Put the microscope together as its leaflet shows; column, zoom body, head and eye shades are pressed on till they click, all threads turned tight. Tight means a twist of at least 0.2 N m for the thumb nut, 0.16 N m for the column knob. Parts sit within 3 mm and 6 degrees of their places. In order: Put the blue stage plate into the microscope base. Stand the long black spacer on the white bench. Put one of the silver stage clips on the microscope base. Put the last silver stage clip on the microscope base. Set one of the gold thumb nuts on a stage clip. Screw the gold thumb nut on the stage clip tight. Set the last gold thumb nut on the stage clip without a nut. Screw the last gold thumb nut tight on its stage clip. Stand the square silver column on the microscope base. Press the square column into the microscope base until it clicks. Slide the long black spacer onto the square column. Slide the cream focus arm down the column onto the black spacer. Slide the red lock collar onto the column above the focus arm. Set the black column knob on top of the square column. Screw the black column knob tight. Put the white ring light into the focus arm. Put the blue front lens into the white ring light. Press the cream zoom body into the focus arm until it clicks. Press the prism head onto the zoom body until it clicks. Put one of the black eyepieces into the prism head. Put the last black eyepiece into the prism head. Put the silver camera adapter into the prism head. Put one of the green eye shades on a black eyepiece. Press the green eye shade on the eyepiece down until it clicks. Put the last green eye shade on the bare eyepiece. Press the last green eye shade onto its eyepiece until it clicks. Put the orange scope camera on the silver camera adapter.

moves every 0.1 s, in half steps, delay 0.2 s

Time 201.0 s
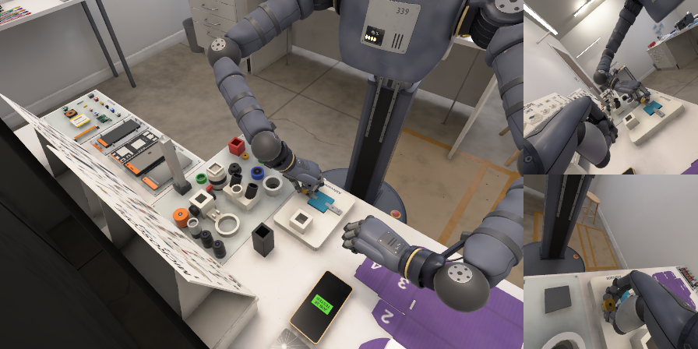C549 R519680391500600500600500505013t510533623i525560624m504563624r490543556l478542551e468609456 L539653333468587538557550435000t521456580i518453624m506456574r490460566l478461560e626612348

hold
R503500502498520499500e495498509
R503500502498534499500t515536481i495484493m498481490
R503500502500526500500
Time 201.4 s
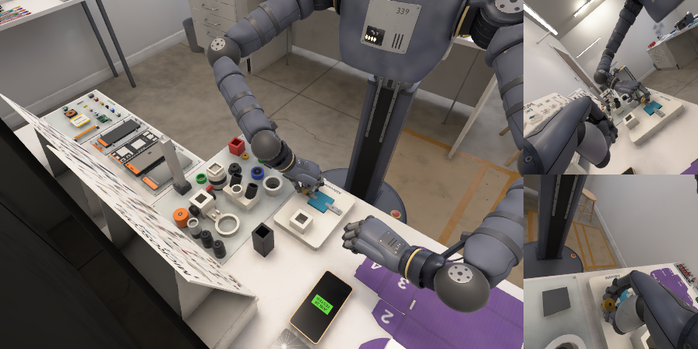C549 R519680390500600500600500502014t511533623i526560624m507563625r490543556l478542551e468609457 L539653333468587538557550435000t521456580i518453624m506456574r490460566l478461560e626612348

Rt517536481
hold
hold
R505500499499520502500t517544472i496479490m501477487
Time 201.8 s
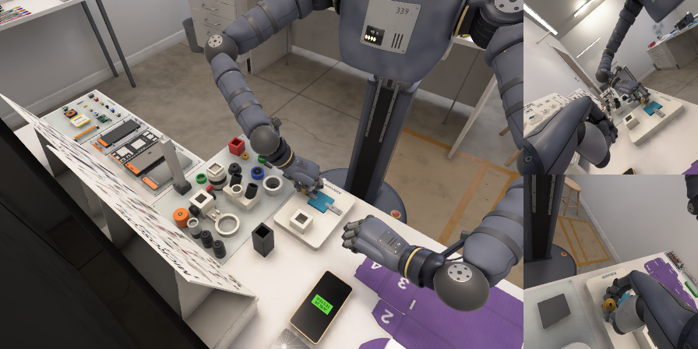C549 R519680391500600500599500488014t512533623i524560624m504563624r490543556l478542551e466608460 L539653333468587538557550435000t521456580i518453624m506456574r490460566l478461560e626612348

R505500499499534502500t517546471i496478490m501476487
R504500500498528499500t516546470i493478489
Rt515545470i489478488
Rt507542474i488483492m501482490
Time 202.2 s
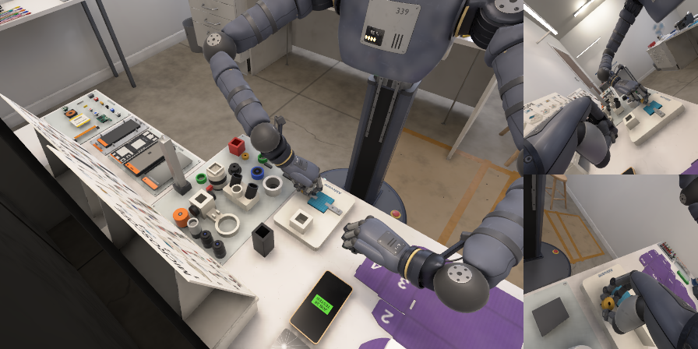C549 R519680390500600500597500474010t514534623i531557624m504561623r490543556l478542551e465608462 L539653333468587538557550435000t521456580i518453624m506456574r490460566l478461560e626612348

Ri489480491
R511500504500504500500i492476489
R511500504502520501500
R510500506500534500500i496473488m502485491e494492510
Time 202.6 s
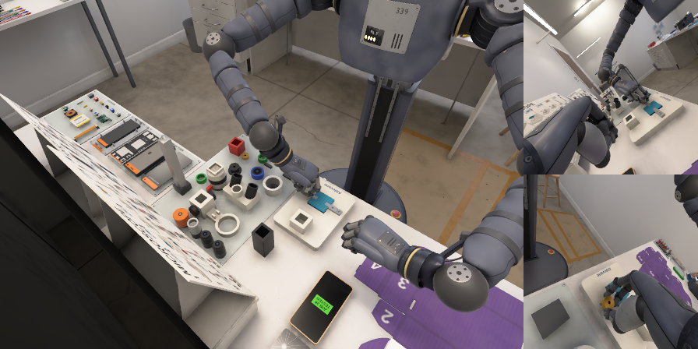C549 R519680390501600500596499472011t513535622i524566626m503557623r490543556l478542551e464608464 L539653333468587538557550435000t521456580i518453624m506456574r490460566l478461560e625612348

R511500509500526500500
hold
Ri493475489m497483490
hold
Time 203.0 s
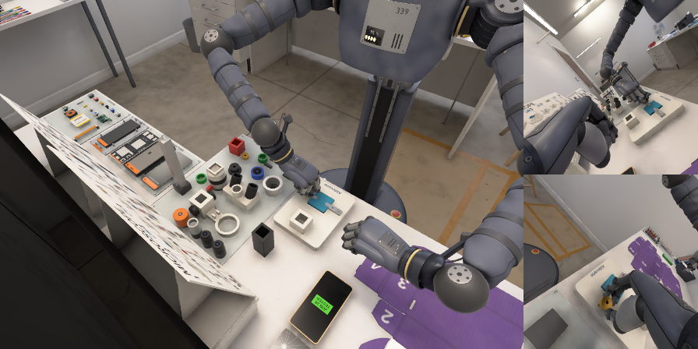C549 R519680389500600499589499455009t510537622i527564625m508557622r490543556l478542551e463606466 L539653333468587538557550435000t521456580i518453624m506456574r490460566l478461560e626612348

Rt511533483i496481493m498488493
Rt506512497i501492498m503495498
Rt503499500i504500500m505501500
Rt502498500i502502500m504502500
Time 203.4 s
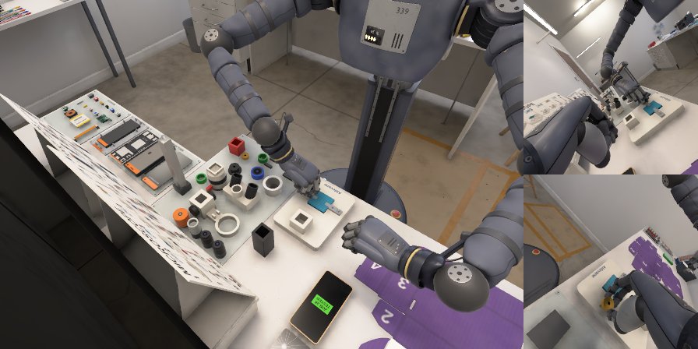C549 R519680390501600500589499455009t507537621i524564625m503556622r490543556l478542551e463606466 L539653333468587538557550435000t521456580i518453624m506456574r490460566l478461560e626612348

Rt502498500i501504500m502503500
Rt501497500i500504500m501504500
R509500512t504490501i499507500m501512501r500498504l500499504
Rt506488502i498504500m500514502l500499503
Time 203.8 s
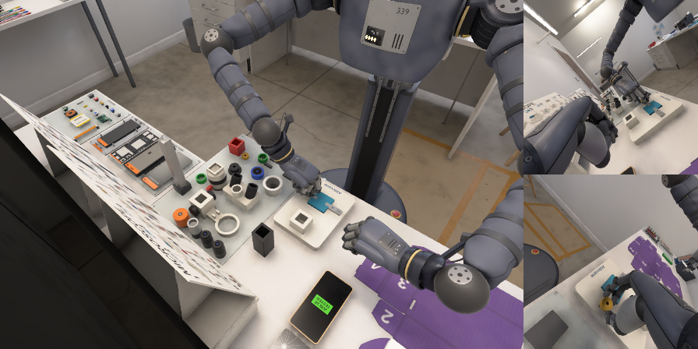C549 R519680389500600500589499455015t509532622i527567625m507559623r490543556l478542551e463606466 L539653333468587538557550435000t521456580i518453624m506456574r490460566l478461560e626612348

Rt507489502i498501500m499512502r500498507l501498506
Rt504496501i498499500m498503501r500499504l500500503
Rt501501501m499498501r500500504l500500503
Rr500500502l500500502
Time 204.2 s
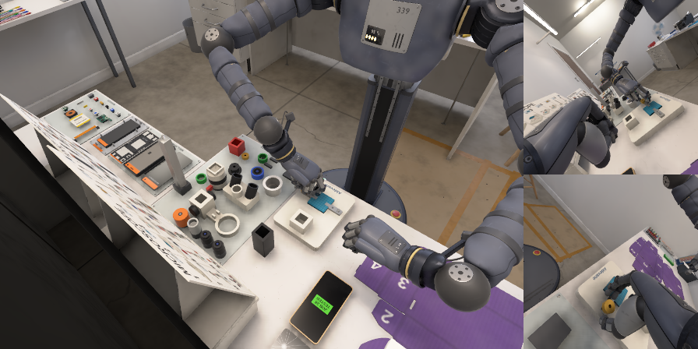C549 R520679391500600500590500456037t515520624i525571625m507574625r490541562l479540556e463606466 L539653333467587538557550435000t521456580i518453624m506456574r490460566l478461560e626612348

Rr500500502
Rt500501500r500500502
Rl501500501
R501502503500494500500r500499501
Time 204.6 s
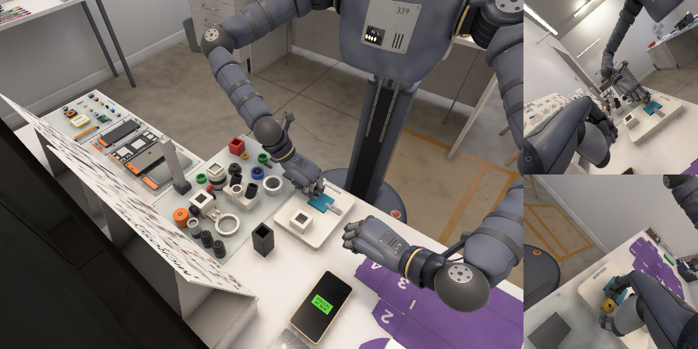C549 R520680390500600500590500456034t515522625i524571625m507571625r490541565l478540558e463606466 L539653333468587538557550435000t521456580i518453624m506456574r490460566l478461560e625612348

R499502502499460502500
R499500502499422502500t500501500i500499500m500499500l500499501
R502500501500400500500t500505499m500498499l500499500
R503500499500394500500t500512497i499496499m500495498r500501498l500500498e548504405
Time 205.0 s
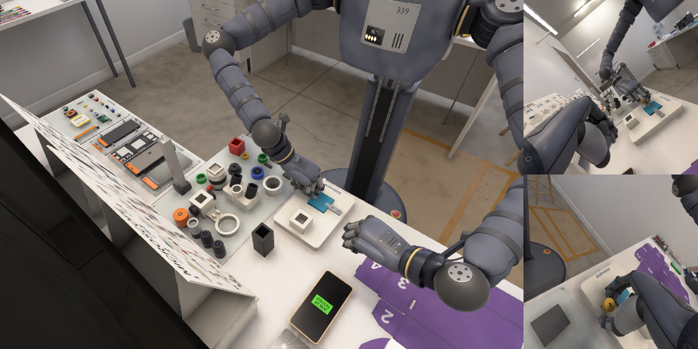C549 R519680391500600500597500474033t515522625i524571625m507570625r490540566l479540559e463607464 L539653333468587538557550435000t521456580i518453624m506456574r490460566l478461560e625612348

R503500499500392500500t501520494i499491498m499491497r500500497
R502500501502398501500t502524492i499488497m499488496l501500497
R503500502502432501500t503531487i498485496m499486495r500500497l501500498
Rt502538480i498482493m500483492r500500497l501500498
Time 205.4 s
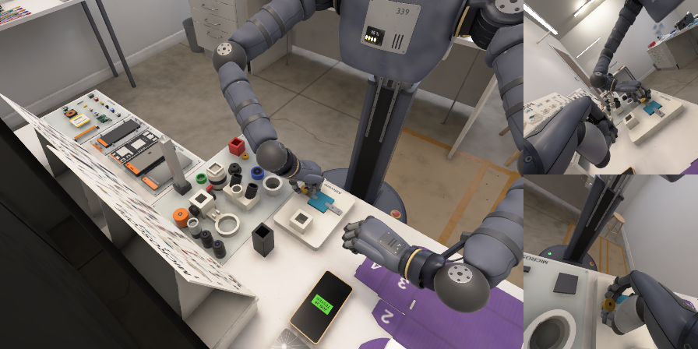C549 R519680390501600500588500548018t517532622i523565624m506565623r491540564l479539557e472608448 L539653333468587538557550435000t521456580i518453624m506456574r490460566l478461560e626612348

R502500504l500500498
Rt498539479i498478492m500481492r499500497l500500498
Rl500500498
Ri496480492r500501497l500501498 L502500504
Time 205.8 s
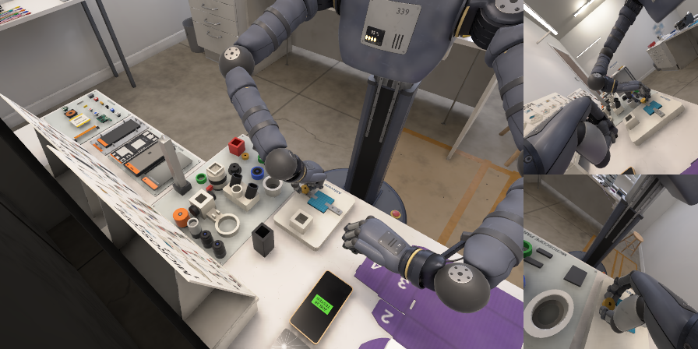C549 R519680390501600500576499565014t522534622i524564624m506563623r491540561l479539555e477608442 L539653333468587538557550435000t521456580i518453624m506456574r490460566l478461560e626612348

R502500504499502502500t497539478i495483493m499480490l500501498
R502502504499528502500e491498511
R502502504499554502500r499501499l500501499
R503500502500544500500
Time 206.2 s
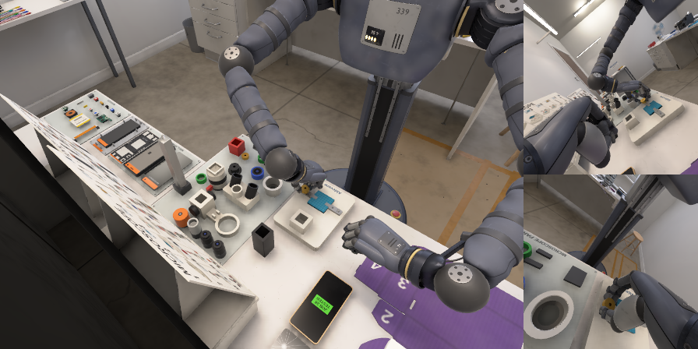C549 R519680390500600500578500563013t521534623i525562624m507563624r491541558l479540552e477608442 L539653333468587538557550435000t521456580i518453624m506456574r490460566l478461560e625612348

R504500500498520499500
Rt501539478i496484494m498478489r500501499l500501499
hold
R505502499500502500500
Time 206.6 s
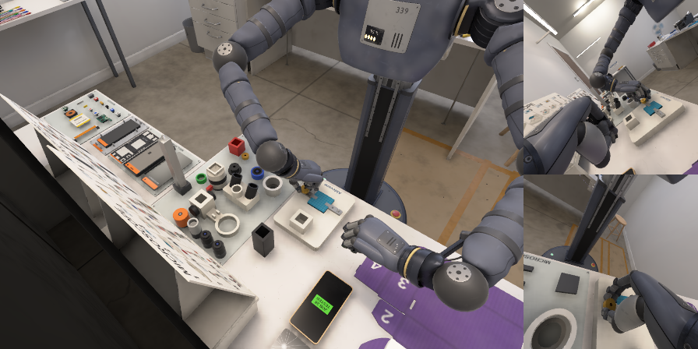C549 R519680391500600500591500541014t516534623i525561624m508565624r490541557l478541551e473608448 L539653333468587538557550435000t521456580i518453624m506456574r490460566l478461560e625612348

R504502500500516500500
R504502500499530502500
R504502500499524502500
hold
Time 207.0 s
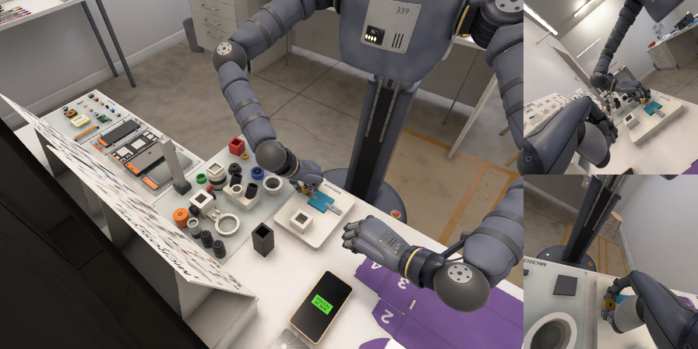C549 R519680391500600501594499534015t516533623i523562624m511565624r490542556l478542551e472608449 L539653333468587538557550435000t521456580i518453624m506456574r490460566l478461560e625612348

Rt505540477m494477489r500501499
hold
R505500499498502499500
R506500497498516499500
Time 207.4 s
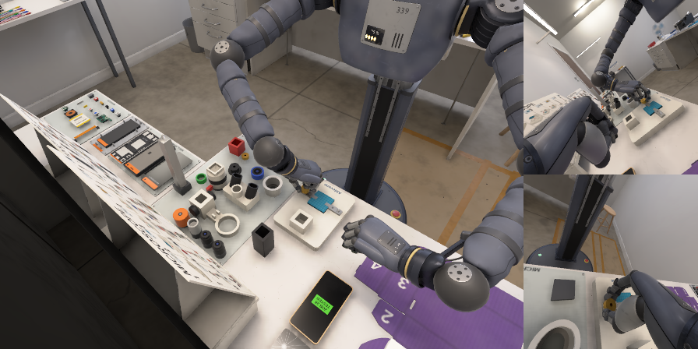C549 R519680391500600501596500527014t513534623i523561624m505565624r490543556l478542551e471608451 L539653333468587538557550435000t521456580i518453624m506456574r490460566l478461560e625612348

R507500495499532502500e493500512
R507500495499526502500e494496506
R506500497498512499500
hold
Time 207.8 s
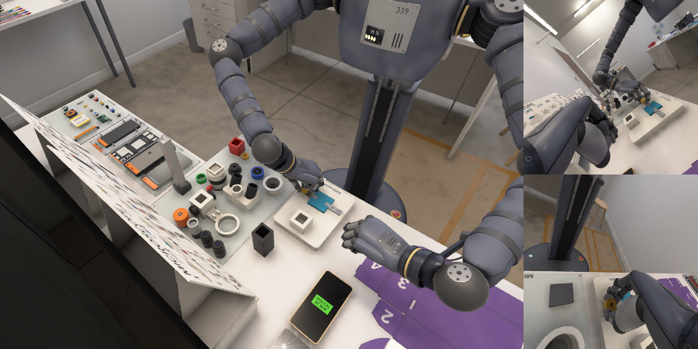C549 R519680391500600501599500514013t512534623i523561624m501564624r490543555l478542551e469608454 L539653333468587538557550435000t521456580i518453624m506456574r490460566l478461560e625612348

Rt509539478i497484493m504478489
Rt509537479m504479489
Rt508535482i498485494m502479490
Rt506535482i498485494m500481490
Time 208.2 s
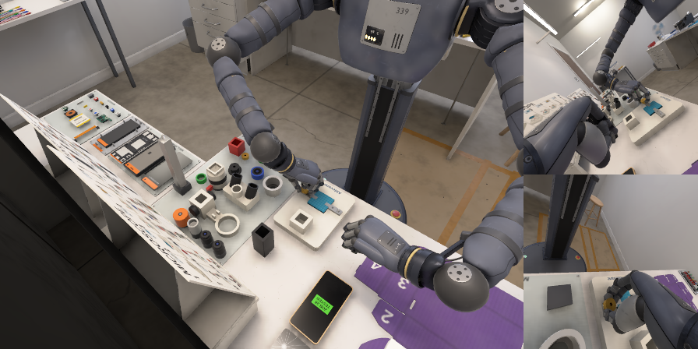C549 R519680390501600500599499511015t513534623i524562624m506565625r490543555l478542551e468608455 L539653333468587538557550435000t521456580i518453624m506456574r490460566l478461560e625612348

Rt506533483m505485492
Rt505532484i496486494m501485492
Rt504532485m500485493
hold
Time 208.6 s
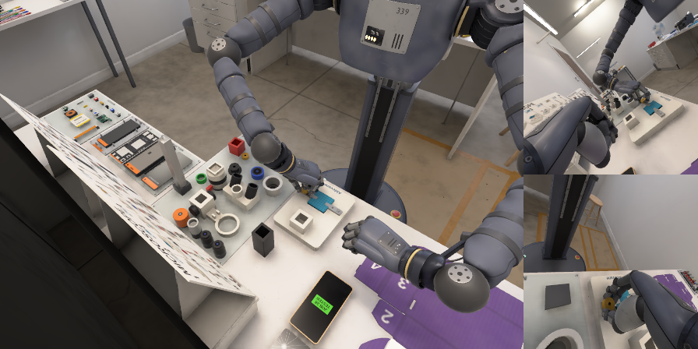C549 R519680390501600500599499511014t515533623i525562624m506563624r490543555l478542551e468608455 L539653333468587538557550435000t521456580i518453624m506456574r490460566l478461560e625612348

Rt504531485i497486495
Ri497486495
Rt504529487i497487495m501486493
Rt504527489i497488496m501487494
Rt504525489
Rt504525490i497489496m502488494
R505502503t504524491m502489495
Rt504523491
Ri497490496m500490495
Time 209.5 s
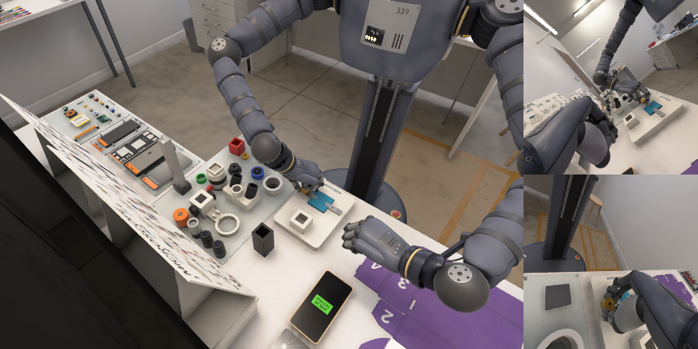C549 R519680390501600500599499511014t515533623i525563624m505563624r490543555l478542551e468608455 L539653333468587538557550435000t521456580i518453624m506456574r490460566l478461560e625612348

hold
Ri497490497m500490496
R504500505500504500500t503526489i497488496m500489495
R504500505499526502500t504529487i497486495m500487494
R502500504500550500500t504530487
R502500504500542500500m501486494
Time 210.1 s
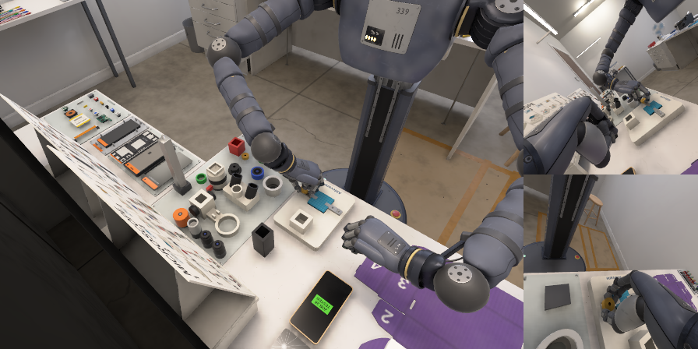C549 R519680390501600500599499510015t515533623i524563624m505563624r490543555l478542551e468608455 L539653333468587538557550435000t521456580i518453624m506456574r490460566l478461560e625612348

Rt508530486m501485493
Rt510529487
R503500499500502500500
Rt511530486
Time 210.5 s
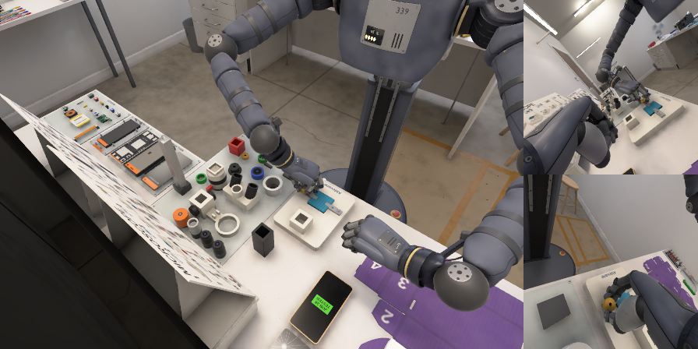C549 R519680391500600500599500486015t511533623i524562624m506564625r490543555l478542551e465608461 L539653333468587538557550435000t521456580i518453624m506456574r490460566l478461560e625612348

R503500502500504500500
R503500502500518500500
R503500502500534500500
R503500502499530502500t513530486i496487495
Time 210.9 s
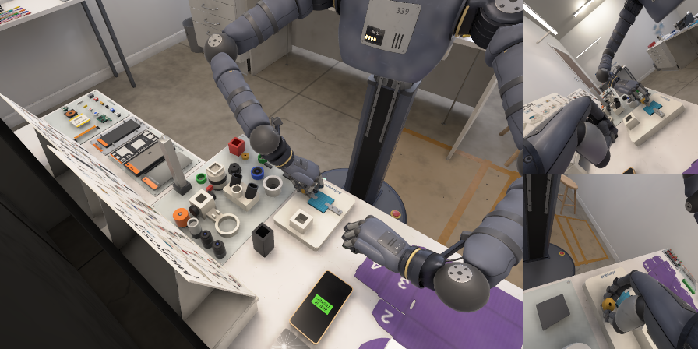C549 R519680391500600500599500485015t511533623i525562624m507564624r490543555l478542551e465608461 L539653333468587538557550435000t521456580i518453624m506456574r490460566l478461560e625612348

Re498496499
Rt515531486
hold
R502500504500502500500
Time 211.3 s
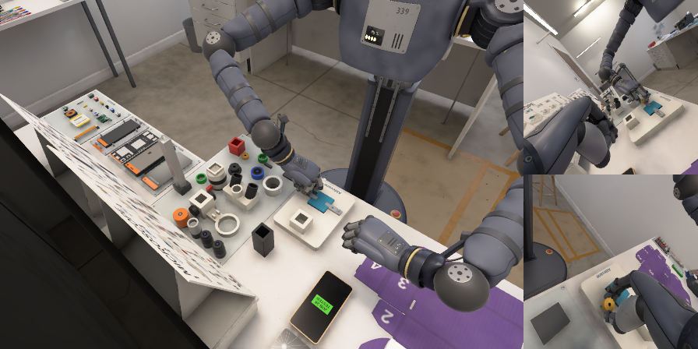C549 R519680390500600500595500469015t510533623i523563624m508564624r490543555l478542551e464607464 L539653333468587538557550435000t521456580i518453624m506456574r490460566l478461560e625612348

R502500504500516500500t515531485
R502502504500532500500
R504500505500528500500t516531485m497485493
hold
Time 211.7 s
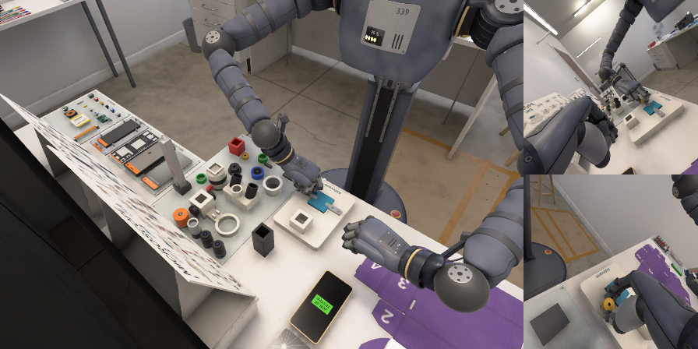C549 R519680390500600500594500465016t511533623i523563624m508564624r490543555l478542551e463607465 L539653333468587538557550435000t521456580i518453624m506456574r490460566l478461560e626612348

Rt518532485
hold
hold
R503498506t519532484
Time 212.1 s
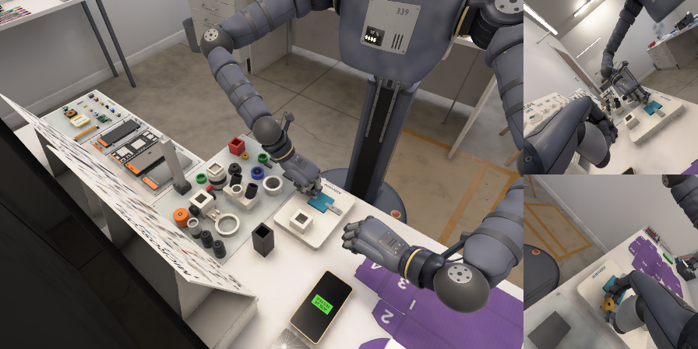C549 R519680390500600500589500455015t510533623i523563624m506563624r490543555l478542551e462606466 L539653333468587538557550435000t521456580i518453624m506456574r490460566l478461560e625612348

R503494506
R505494507i497483494m500488494
R507494508
hold
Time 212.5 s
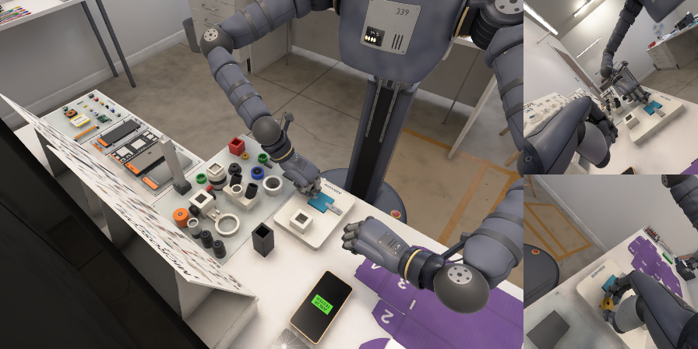C549 R519679390500600500589500454014t513534623i523565625m505560623r490543555l478542551e462606466 L539653333468587538557550435000t521456580i518453624m506456574r490460566l478461560e625612348

hold
R507490508
R507486508
hold
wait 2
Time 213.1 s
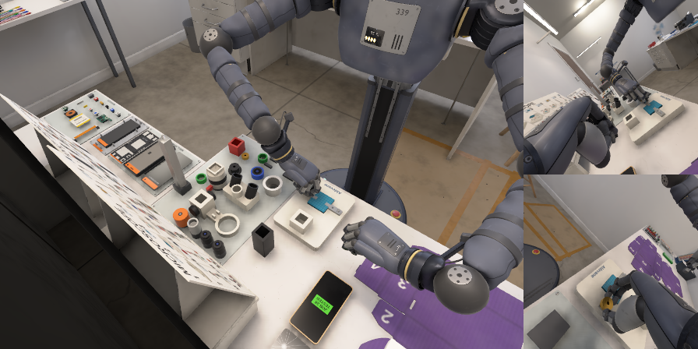C549 R519679390500600500589500454014t513534623i523566625m505561624r490543555l478542551e462606467 L539653333468587538557550435000t521456580i518453624m506456574r490460566l478461560e626612348

R509496508t516535481i497477491m500486493
R509502508t513528487i497482494m500489495
Rt505510497i499494499m500497499
R507502508t500499500i500501500m500502500
Rt501498500i500503500m500503500
Rt502498500i500504500m500504500
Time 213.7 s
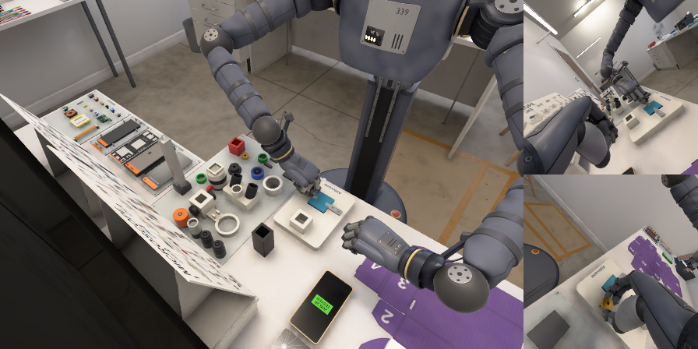C549 R519679390500600500589500454015t513533623i523565625m505561624r490543555l478542551e462606467 L539653333468587538557550435000t521456580i518453624m506456574r490460566l478461560e625612348

R505502507t502497500i500505500m500504500
Rt503494500i500503500m501506501r500498504l500498504
Rt503493501i501500500m501506501r500499503l500499503
R501502503499492502500t502496501m501503501r500498507l501498506
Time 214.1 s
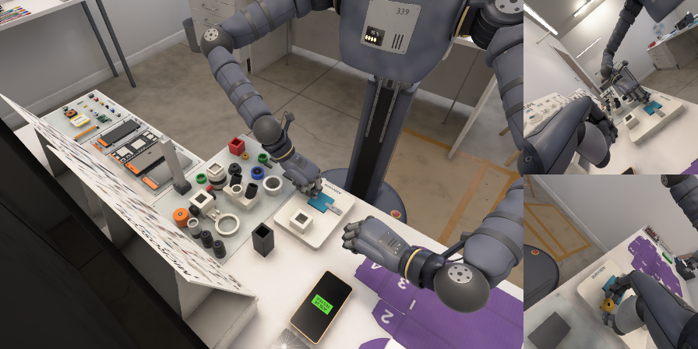C549 R519679390500600500589500454024t513529623i523570625m505565624r490543555l478542551e462606467 L539653333468587538557550435000t521456580i518453624m506456574r490460566l478461560e625612348

R500502500499458502500r500499504l501499503e518522473
R500502500500420500500t500502500i500498500m500498500r500499506l501499505
R502500501501398498500t500507499i499497499
R503500499500392500500t500501500i500499500r500500503
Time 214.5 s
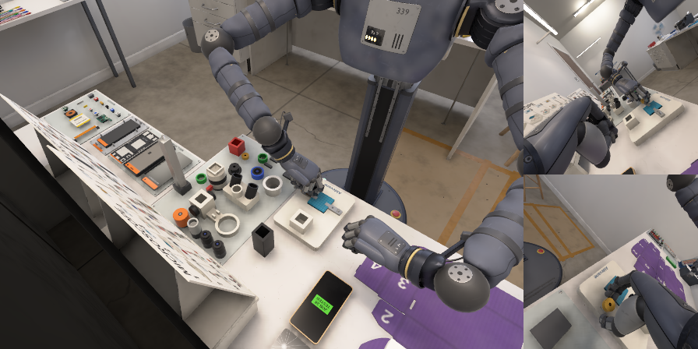C549 R519680391499600500594501465032t515523624i524570625m506570625r490540562l479540556e463608465 L539653333468587538557550435000t521456580i518453624m506456574r490460566l478461560e625612348

R501500498500392500500l500500501
R500500500502398501500t500501501i500499501m500498501e558488404
R500500500501432503500t500504500i500495500m500496500
Rm500495500
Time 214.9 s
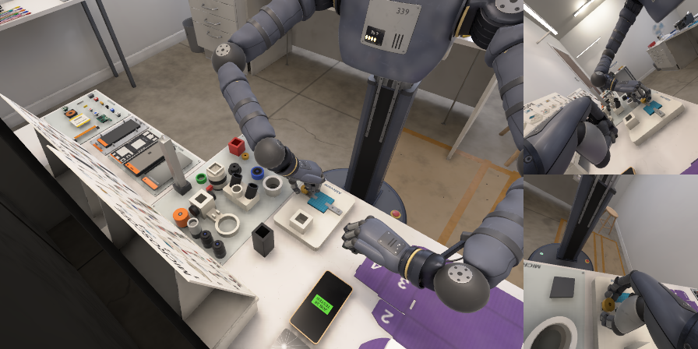C549 R519680390501600500592500539027t515526624i524568625m506568625r490540566l479539559e473610449 L539653333468587538557550435000t521456580i518453624m506456574r490460566l478461560e625612348

Rt500505500m500495500
R498500503500500500500i500499500m500495500
Rt500499500i500498500m500499500
Rt501513495i499491497m500493496r500500499l500500499
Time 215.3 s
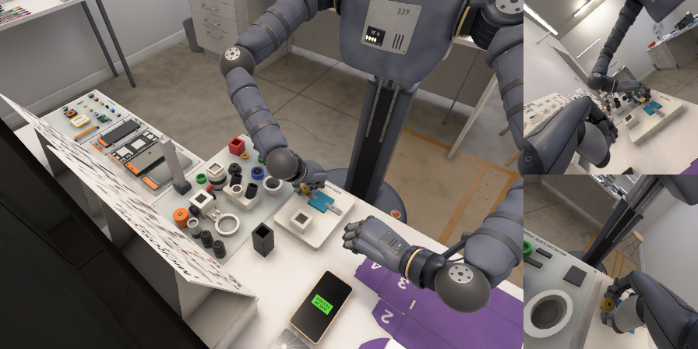C549 R519680390500600500576500565020t515530624i524566626m506564626r490540566l479539559e477608442 L539653333467587538557550435000t521456580i518453624m506456574r490460566l478461560e626613348

Rt503529488i497483494m500485492r500500497l501500497
Rt505539480i496478491m499479489
Rm499480490r500500497l501501497
Rt506535483i497479492m500481491r500500497l501500498
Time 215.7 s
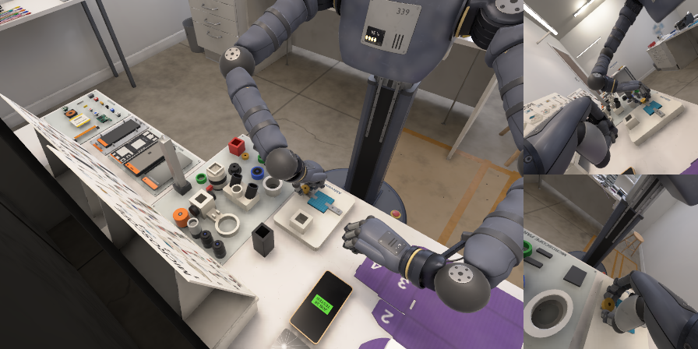C549 R519680390500600500576500565017t515532624i524564625m506563625r490540565l479539558e477608442 L539653333467587538557550435000t521456580i518453624m506456574r490460566l478461560e626613348

Rl500500498
R501500503t507537481i496479492m500480490r500500497l500500498
R500500504499506502500m498480490l500500498
R499502506499538502500r500501497l500501498
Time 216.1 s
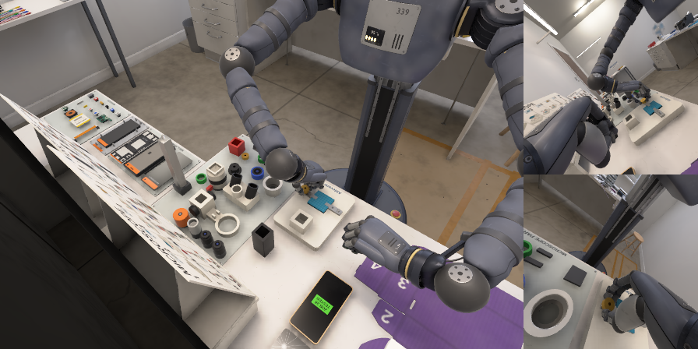C549 R519680390501600500576499565015t515533624i525563625m507563625r490540561l479540555e478608442 L539653333467587538557550435000t521456580i518453624m506456574r490460566l478461560e626613348

R496502507500574500500
R499500506500562500500
R500500504500528500500t511538480m496479489r499501498l500501498
hold
